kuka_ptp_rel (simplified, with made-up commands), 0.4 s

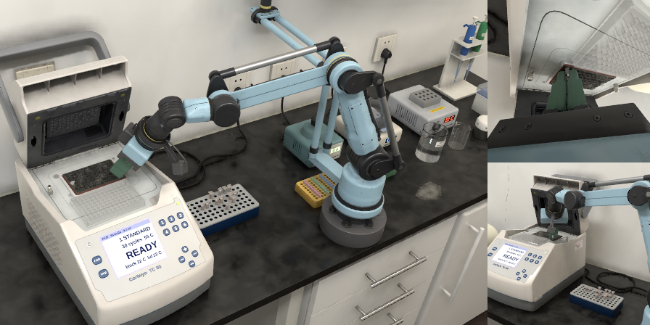R joints 17 26 103 -23 63 39, 502 -228 201, 33 -46 -83, 78 63 -4, 6. Camera 894 723 1007, -48 -64 -60, -83 55 8

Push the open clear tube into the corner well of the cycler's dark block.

PTP_REL {A1 -0.20, A2 0.12, A3 0.46, A4 -0.36, A5 0.15, A6 0.75}
GRIP(16.3)
